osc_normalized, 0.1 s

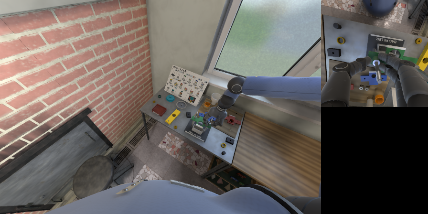R 587 -363 947, -1 5 -100, 43 90 4, 16, tips 0 -20 177, 15 19 178, -15 19 178. Base. Head 2 50. Camera 133 -6 1674, 64 3 -77, 4 -100 -1

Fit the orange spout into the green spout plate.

[0.001, -0.001, 0.045, 0.000, 0.000, 0.000, 0.54, 0.000, -0.053, 0.000, 0.000, 0.053, 0.000, 0.000, 0.053, 0.000, 0.000, 0.000, 0.000, 0.000, 0.000]
